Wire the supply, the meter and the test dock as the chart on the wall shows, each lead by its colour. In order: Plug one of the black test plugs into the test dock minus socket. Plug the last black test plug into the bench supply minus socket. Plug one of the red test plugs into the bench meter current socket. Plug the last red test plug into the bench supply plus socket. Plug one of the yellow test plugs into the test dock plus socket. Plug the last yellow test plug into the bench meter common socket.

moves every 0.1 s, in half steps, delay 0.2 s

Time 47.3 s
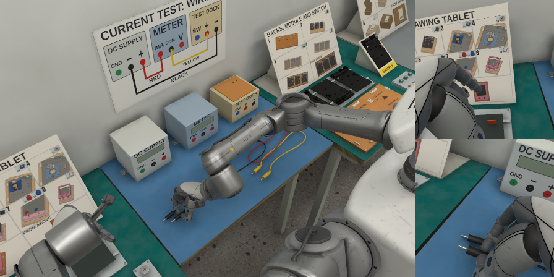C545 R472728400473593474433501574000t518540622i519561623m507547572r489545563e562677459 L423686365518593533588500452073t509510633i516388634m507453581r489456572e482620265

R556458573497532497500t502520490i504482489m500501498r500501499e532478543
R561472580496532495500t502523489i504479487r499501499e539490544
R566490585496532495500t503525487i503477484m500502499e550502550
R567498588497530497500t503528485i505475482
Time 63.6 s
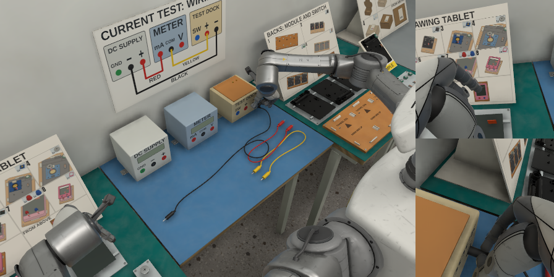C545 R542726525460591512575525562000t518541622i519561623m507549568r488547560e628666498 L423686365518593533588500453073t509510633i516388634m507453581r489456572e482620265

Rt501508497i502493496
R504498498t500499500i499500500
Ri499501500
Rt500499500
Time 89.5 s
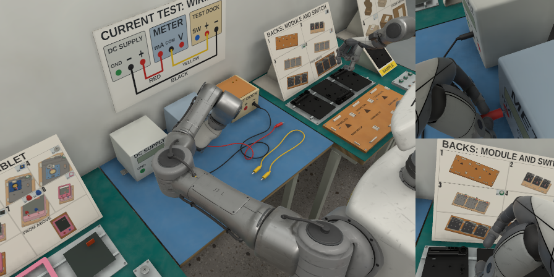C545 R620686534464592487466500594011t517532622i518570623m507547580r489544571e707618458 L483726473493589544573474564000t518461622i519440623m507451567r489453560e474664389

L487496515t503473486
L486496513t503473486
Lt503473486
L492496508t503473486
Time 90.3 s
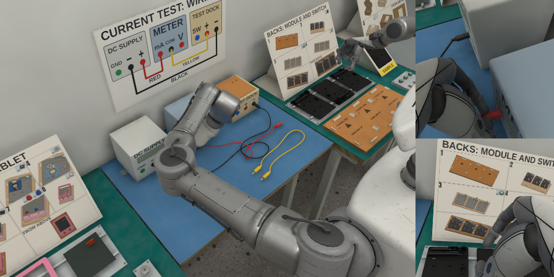C545 R620685534464592487466500594011t517532622i518570623m507547580r489544571e707618458 L482726474493590544573474564000t518461622i519440623m507451567r489453560e475664390

L504496494t503473486
L504496494t503476488i505522485
Lt501490496i502510495
Lt500501500i499500500
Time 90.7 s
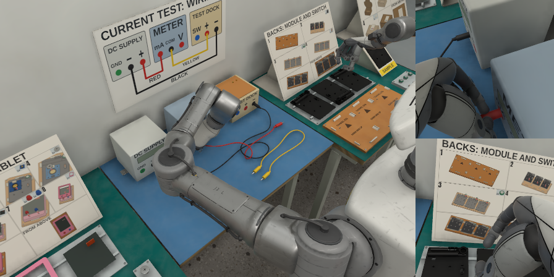C545 R619686535464592487466500594011t517532622i518570623m507547580r489544571e707618458 L482726474492589544573474564000t518461622i519440623m507451567r489453560e475664390

L501496497i500499500
Lt500501500
Lt500501500i500499500
L499498498
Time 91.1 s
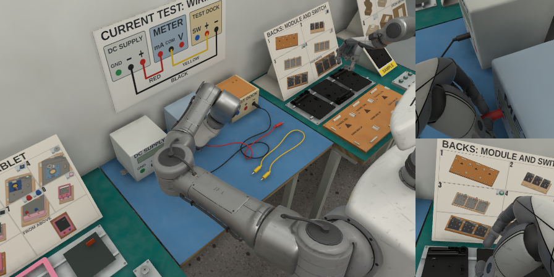C545 R620686534464592487466500594011t517532622i518570623m507547580r489544571e707618458 L482726474493589545573474564001t518462622i519439624m507451567r489453560e475664390

L500494496t499504500i499496500
L501488493t499506500i499491500m500501505r500502504
L504480485498504501500m500501506r500501505
L510472478498508501500i499495500m500500506r500501506
L519466468498516501500t500501500i500499500m500500507r500501506
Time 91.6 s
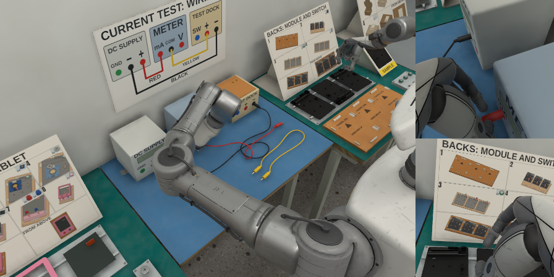C545 R620686534464592487466500594011t517532622i518570623m507547580r489544571e707618458 L483725473493589545573474563008t517467622i518433624m507452570r489454562e474663389

L526464460498524501500m500500506r500501505
L534464459497532503500m500501505r500502504
L542470466496536506500
L551478486496538506500e497490497
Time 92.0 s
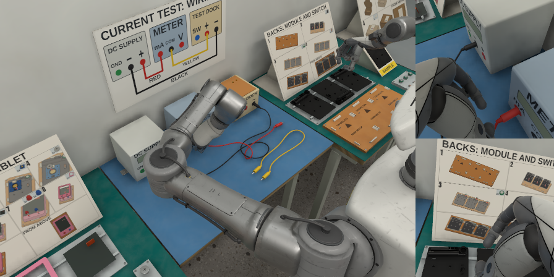C545 R620686534464592487466500594011t517532622i518570623m507547580r489544571e707618458 L488717466499590544583477550011t517468622i518430624m507453579r489456570e469658383

L560488508497540503500r500500501
L567496527497540503500m499500501
L570502539498540505500
L570502544498538505500m500500501
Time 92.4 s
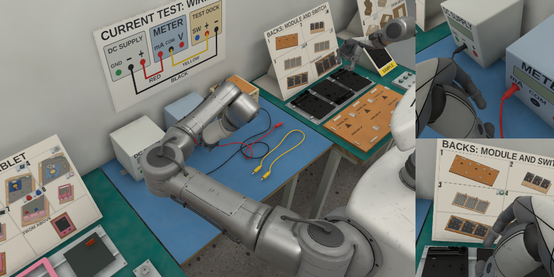C545 R620686534464592487466500594011t517532622i518570623m507547580r489544571e707619458 L499714466506591542594481529010t517468622i518430624m507453579r489456571e469656383

L571504543500540504500
L572504545502540505500
L572504545502540505500
L572502545502538505500
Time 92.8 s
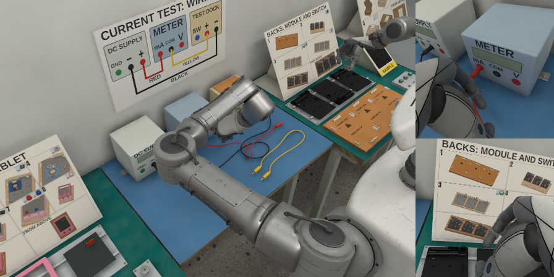C545 R620686534464592487466500594011t517532622i518570623m507547580r489544571e707618458 L514716475514592537599485501010t517468622i518430624m507453580r489456571e476655392

L570502545502538505500
L570504545502540505500
L570504545504540505500
L572502545503540503500e536512528
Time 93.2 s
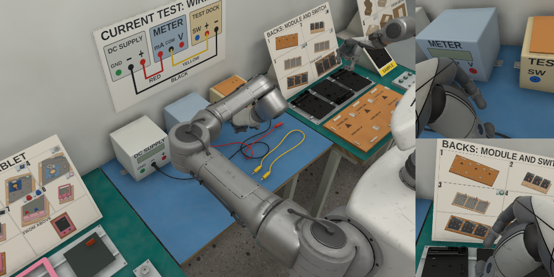C545 R620686534464592487466500594011t517532622i518570623m507547580r489544571e707618458 L529717485519592533596489473010t517468622i518430624m507453580r489456571e484654400

L572502545503540503500e538516527
L567506543506540504500
L561510539506538504500
L549518533506538504500
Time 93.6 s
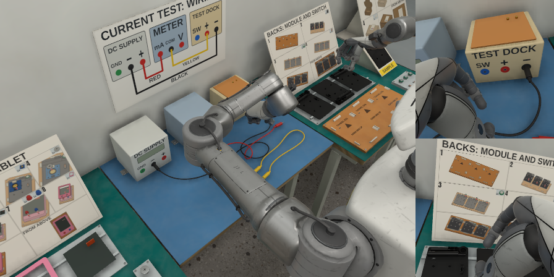C545 R620685534464592487466500594011t517532622i518570623m507547580r489544571e707618458 L546718496526593527582494443010t517468622i518430624m507453580r489456571e493656407

L537524525506540504500
L524530516507538501500
L512530508506532499500
L506524504504522500500
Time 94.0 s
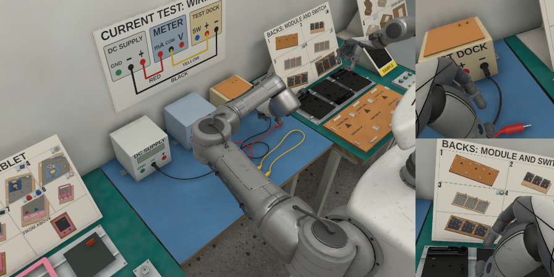C545 R620686534464592487466500594011t517532622i518570623m507547580r489544571e707618458 L555723502529593522563498423010t517468622i518430624m507453580r489456571e497659409

L503514501503514501500
L502506499502508499500
hold
hold
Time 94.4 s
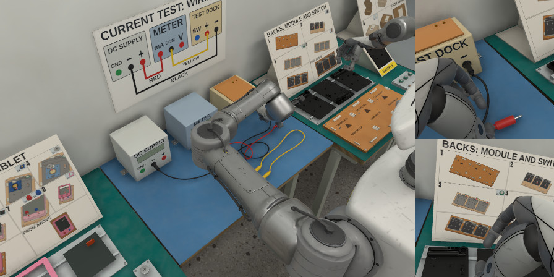C545 R620686534464592487466500594011t517532622i518570623m507547580r489544571e707618458 L557727503531593520554500416010t517468622i518430624m507453580r489456571e496662408

hold
L506504499
L514512502500498500500
L519522505
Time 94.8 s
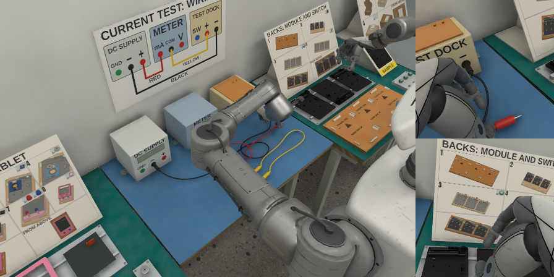C545 R620686534464592487466500594011t517532622i518570623m507547580r489544571e707618458 L557728503532593520553500415010t517468622i518430624m507453580r489456571e496662408

L518524507503498501500
L512522503
L504518498t500498500i500502500
L499514498t501495500i500505500
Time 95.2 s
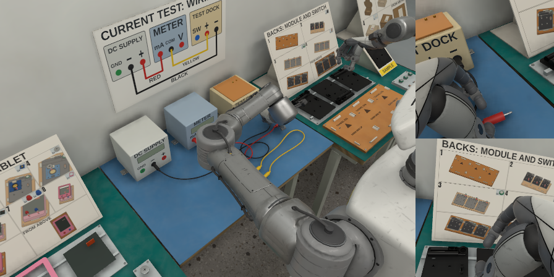C545 R620686534464592487466500594011t517532622i518570623m507547580r489544571e707618458 L560732505532593520554500416010t517468622i518430624m507453580r489456571e500665410

L499510498
L501506497t501495500i501505500
Lt501495500i501505500
Lt501495500i501505500
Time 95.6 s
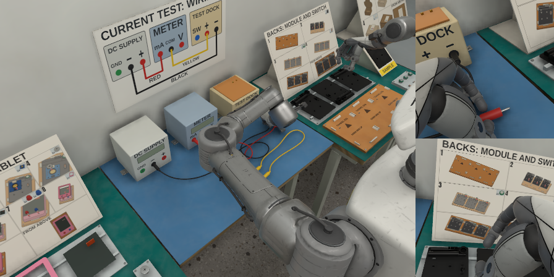C545 R620686534464592487466500594011t517532622i518570623m507547580r489544571e707618458 L560735505531593521554500416004t517464622i518434624m507453580r489456571e501667410

Lt500498500i499500500
L498500496t501489496i502511495m500500498r500500499
Lt502478490i504521488m500500496r500500497
Lt504471484i506528481
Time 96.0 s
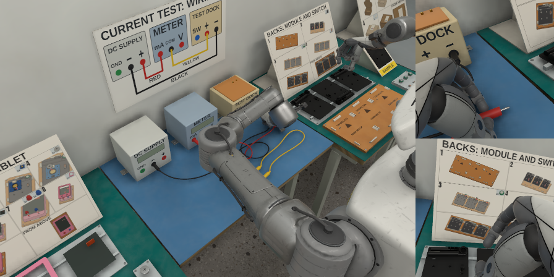C545 R620686534464592487466500594011t517532622i518570623m507547580r489544571e707618458 L561735505531593521554501416000t518461623i519436624m507453580r489456571e501667410

Lt503474487i505525484m500500496r500500497
L499494498t503472486i505526483m500500497r500500497
L499488498500498500500t502477489i504522486m500500497r500500497
L498476496500492500500t502481492i504518490m500500497r500500497
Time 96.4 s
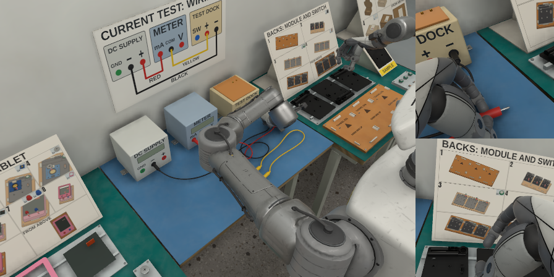C545 R620686534464592487466500594011t517532622i518570623m507547580r489544571e707618458 L560736505531593521554500416000t518459622i519439623m507453576r489456568e501667410

L497466493499486498500t501486495i502513494m500500497r500499497
L485452485499478498500t501487495m500500497r500499497
L471444474497470499500t501487495m500500497r500499497
L450442461497464499500t501485494i502515492m500500497r500499497
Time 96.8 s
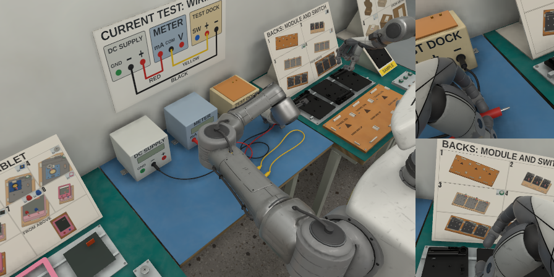C545 R620686534464592487466500594011t517532622i518570623m507547580r489544571e707618458 L560731504531592523560500420000t518459622i519438624m507453572r489456564e500665411

L434444450497462499500t502483492i502517490m500499498e460470478
L422458443497462497500t502480491i503520488r500499499
L415474437497462497500t502477489i504522486m500498499
L409490433497462497500t503475487i505524484
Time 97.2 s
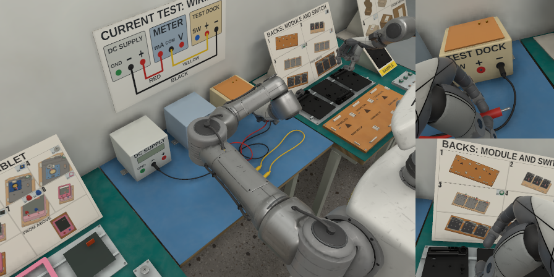C545 R620686534464592487466500594011t517532622i518570623m507547580r489544571e707618458 L548719496525592529579498438000t518459622i519438624m507453569r489454561e494657408

L407500432497462499500t503472485i506526482
L406504430497462499500t503472485
L406506430497462497500t503472485
L404506431497462497500t503472485e451510447
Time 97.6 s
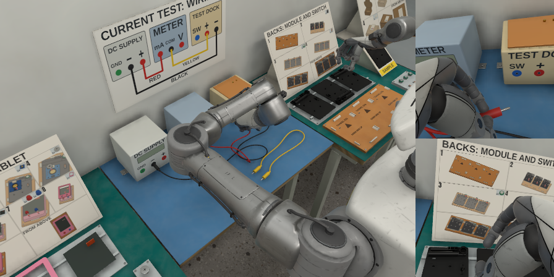C545 R620686534464592487466500594011t517532622i518570623m507547580r489544571e707618458 L529717483519592534592496462000t518459622i519439623m507451568r489454561e483655399

L404504431497462497500t503472485
L406504430497462499500t503472485
L406504430497462499500t503472485
L403506429499462498500t503472485
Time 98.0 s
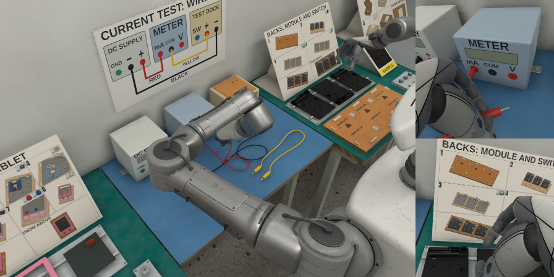C545 R620686534464592487466500594011t517532622i518570623m507547580r489544571e707618458 L509718469511592537599493488000t518459622i519439623m507451568r489454561e472655387

L404506431498462496500t503472485
L406506430498462496500t503472485
L407504432499462498500t503472485
L409506437499462498500t503472485
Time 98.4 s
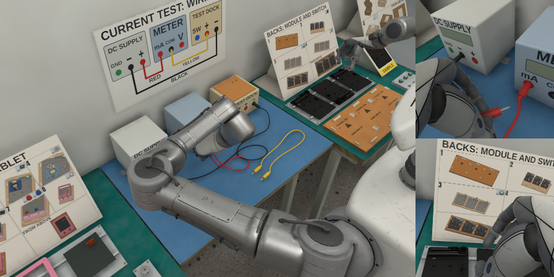C545 R620686534464592487466500594011t517532622i518570623m507547580r489544571e707618458 L490720455503592539598491515000t518459622i519439623m507451568r489454561e463655374

L416506448499462498500t503472485
L428512466501462497500t502474487i505524484r500499499
L442518488501462497500t501480490i504520488m500500499
L459520507501464497500t500485493i503515492m500500498r499499498
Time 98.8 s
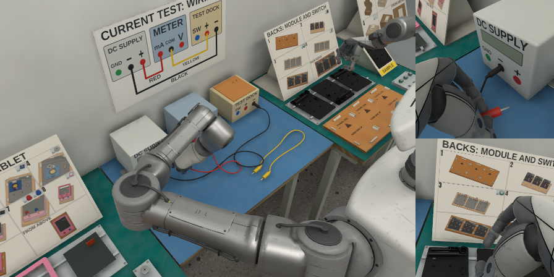C545 R620685534464592487466500594011t517532622i518570623m507547580r489544571e707618458 L471721443494592539590488541000t518459622i519439623m507451568r489454561e457656362

L475520518502468499500t501483493i503517491m500500499r499500499
L485514515500478500500t501480491i503519489
L491508509500486500500t501477489i503522487m500500501r500500501
L495502504t502474487i505524484
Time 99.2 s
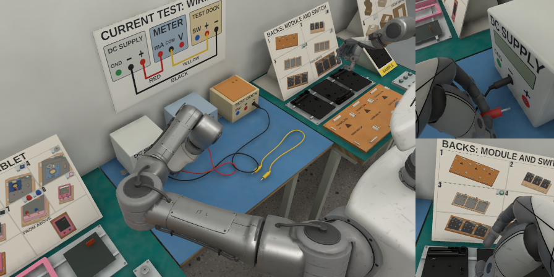C545 R620686534464592487466500594011t517532622i518570623m507547580r489544571e707618458 L463726445486592537578487562000t518459622i519439623m507451566r488453559e459659364

Lt501479490i504520488
Lt500485493i502515492m500500499r500500499
Lt500487495i502512494
Lt500487495m499500500r501500500
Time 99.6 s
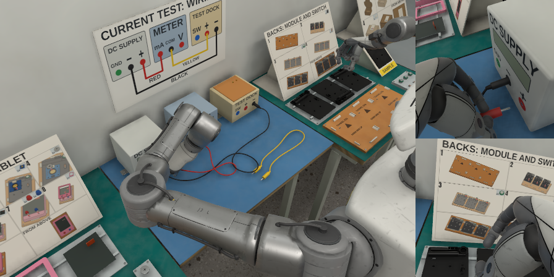C545 R620686534464592487466500594011t517532622i518570623m507547580r489544571e707618458 L462727446485592537575486565000t518459622i519439623m507451567r489453560e460661366

Lt500487494m500500501r500500501
Lt500487494i502513493
Lt500487494
L499498498500498500500t500487494
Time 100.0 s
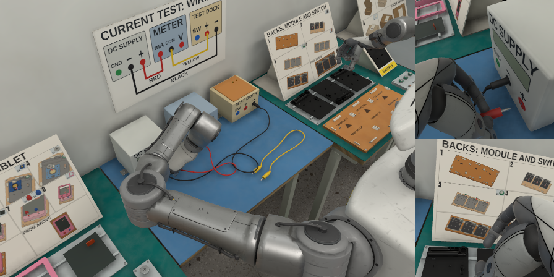C545 R620686534464592487466500594011t517532622i518570623m507547580r489544571e707618458 L462727446485592537575487565000t518459622i520438624m507451567r489453560e460661366

L496498502499496498500t500487494
L494498507497494497500t499487494
L493498510497492497500t499486495
L491498510497492497500t499486495e509492520
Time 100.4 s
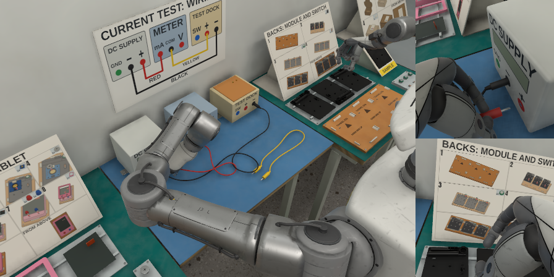C545 R620686534464592487466500594011t517532622i518570623m507547580r489544571e707618458 L461726447485592535573486567000t518460622i519439624m507451567r489453560e460661368

L491498509t499485494i502514492e508486518
L492498508t499486494i502513493e506488513
L492498508t499486494
L493500505t499486494
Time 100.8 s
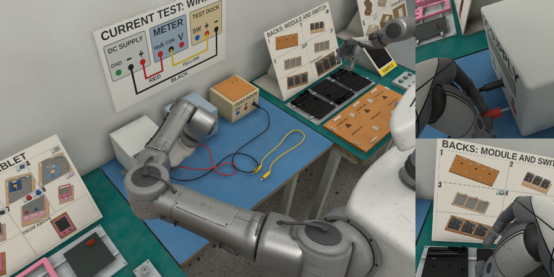C545 R620685534464592487466500594011t517532622i518570623m507547580r489544571e707619458 L460726449485593533570487570000t518460622i519439623m507451567r489453560e462659371

L495498502t499486494
L496498502t499486495
Lt499483493i503515492
Lt500480492i504518490
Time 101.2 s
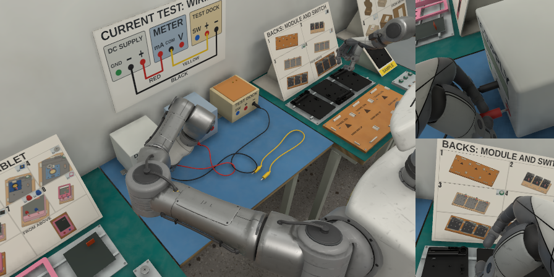C545 R620686534464592487466500594011t517532622i518570623m507547580r489544571e707619458 L459726450485593533571487570000t518460622i519439623m507451567r489453560e462658372

Lt500478490i504520488
Lt501474487i505524485
L496500500t502471485i506526482
L492500506t501472485
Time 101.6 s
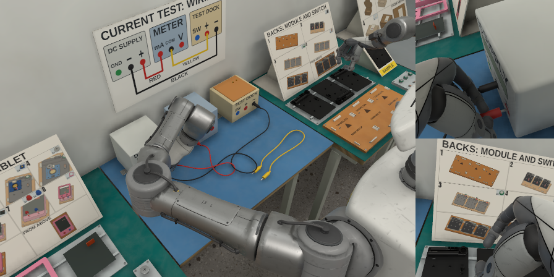C545 R620686534464592487466500594011t517532622i518570623m507547580r489544571e707619458 L458726450485593533571487570000t518459622i519439623m507451567r489453560e462658372

L491498509t501471485
L489498509t501471485
L487498510t501471485
L486498513t501471485
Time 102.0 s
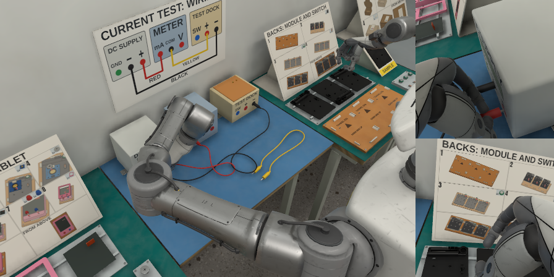C545 R620685534464592487466500594011t517532622i518570623m507547580r489544571e707619458 L458726451485593533571487570000t518460622i519440623m507451567r489453560e463659373

L486500513t504472485
L485500511t504472485
Lt504472485
Lt504472485
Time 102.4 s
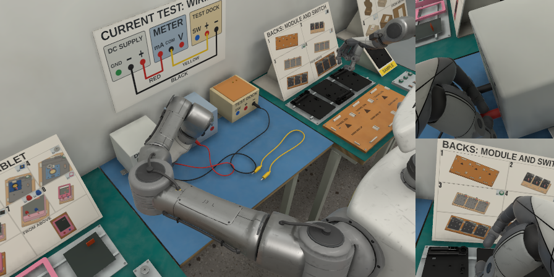C545 R620685534464592487466500594011t517532622i518570623m507547580r489544571e707619458 L456727452485593533571487570000t518460622i519439623m507451567r489453560e463659373

Lt504472485
R495500493500498500500 L496498502t504472485
R487504486 L502498495t504472485
R476510471500496500500 L503498492t504472485
R464514453500494500500 L504498494t503473486i505524484
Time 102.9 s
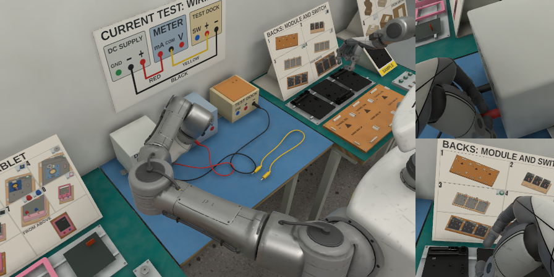C545 R620686534464592487465500594011t517532622i518570623m507547580r489544571e707619458 L456727452485593533571487569000t518460622i519439623m507451567r489453560e463659373

R450518437502492499500 Lt501486495i502513494
R441522425502490499500 Lt500501500i500501500
R437526423500490500500 L501498497i500499500
R437528421498490501500 L499498498
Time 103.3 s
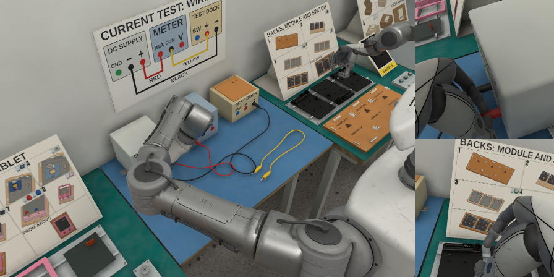C545 R612689525465593486462500592011t517532622i518570623m507547580r489544571e707619459 L457727452485593533571487570000t518460622i519439623m507451567r489453560e463658373

R435526422500488500500 Lt500500499i500499499
R435526422500488500500 Li500501499
R435526422499490498500 L500496496t500503499i500497499
R435528422499490498500 L502490495t499507500i499493500m500501505r500502504
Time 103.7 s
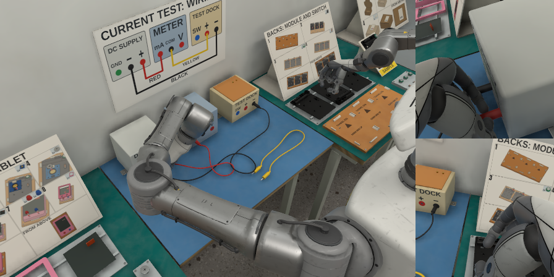C545 R599695509466593483455500589011t517532622i518570623m507547580r489544571e705623464 L457727452485593533571487570001t518462622i519437624m507451567r489453560e463658373

R433526422500490500500e463550556 L506482489500502500500t499507500i499492500m500501506r500501505
R434526420500488500500e453552558 L510474483500506500500t499504501i499495501m500501506r500501506
R434526420500488500500e445558559 L516470476498514501500m499500506r500501506
R434528420500490500500e437566561 L519468470499522503500m499500506r501501505
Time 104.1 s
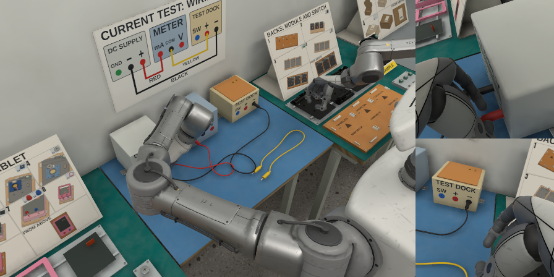C545 R586702493468593480448500586011t517532622i518570623m507547580r489544571e699632473 L457725451485593533571487569009t517467622i518431623m507452571r489454563e462657372

R435528422500490500500 L523468464499528503500i500501500m500501505r501502504
R435528422502490499500 L526470460499534503500m500501503r500501503
R435528422502490499500 L527470457499538503500i500501500m500500502r500501502
R436528419500490500500 L523468457499538503500
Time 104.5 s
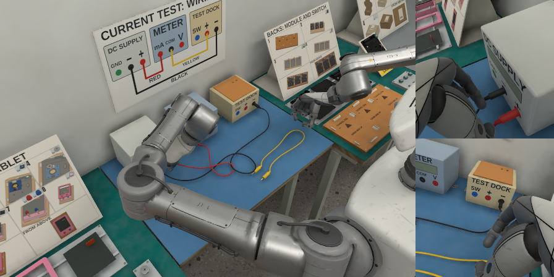C545 R572708477469592478442500581011t517532622i518570623m507547580r489544571e686645485 L461719446488593535580488558011t517468622i518429624m506453578r489456570e459652365

R437528421500488500500 L517464453499538503500
R437528423500488500500 L511460451500540504500
R443532429502490499500 L508458448500540504500
R452536440502490499500 L505456447499538503500
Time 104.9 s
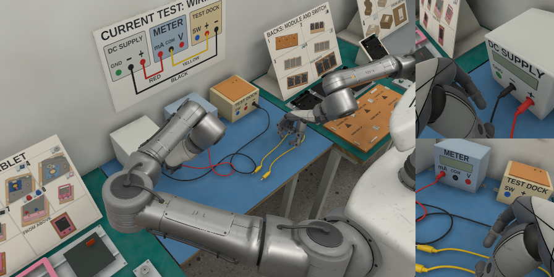C545 R559714460471593476436500577011t517532622i518570623m507547580r489544571e666660495 L467712437496593536594491534011t517468623i518430624m507453580r489457571e455646353

R464540457500490500500 L505454447499538503500
R477540473500490500500 L506454449502538504500
R488532483500492500500 L506454449502540504500
R495520489 L505454447501540502500
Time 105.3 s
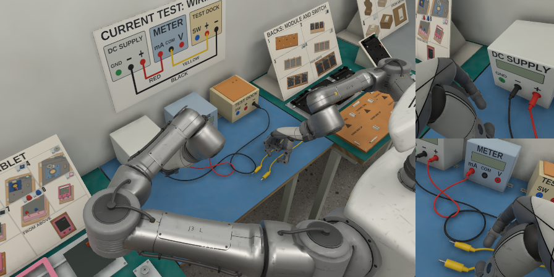C545 R548722448474593474430500571011t517532622i518570623m507547580r489544572e649673497 L468703427503593536600495506011t517468623i518430624m507453580r489457571e452638336

R498510495501498502500 L505454447503538501500
R499504498 L504456450503538503500
L503458453503536503500
L503462457503534501500
